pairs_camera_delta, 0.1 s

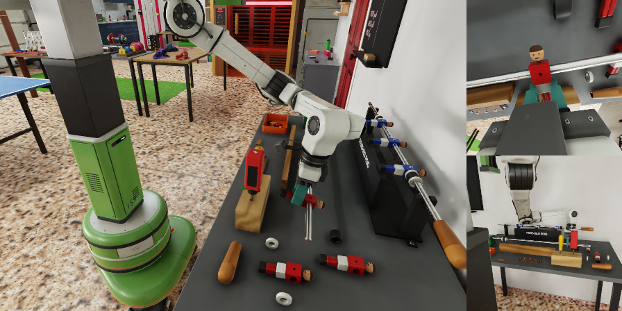R 181 115 719, -17 83 53, -26 48 -83, 26. Base. Camera 1366, 0 -86 -50

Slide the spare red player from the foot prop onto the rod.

position x=+14 y=-26 z=+45 rotation rx=+0.1 ry=+0.1 rz=-0.2 grip=-6 | base forward=+0 left=+0 turn_left=+0.0
